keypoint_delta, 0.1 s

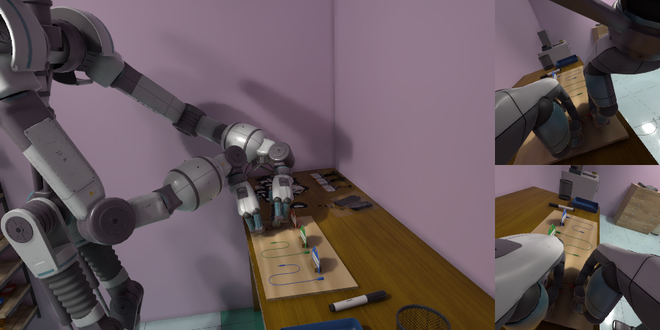R 1 527 1015, 28 96 10, 0 10 -99, 0, tips 24 47 133, 28 66 135, 9 55 81. L 49 522 1034, -22 96 -19, -18 15 97, 0, tips 24 -48 133, 28 -66 136, 9 -56 79. Base. Camera 535, -2 28 96, 100 8 0

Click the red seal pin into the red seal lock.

R500500500t500503498i500498499m500500500 L496501496507502492511498484t500497499i501505497m500501500 B500500500
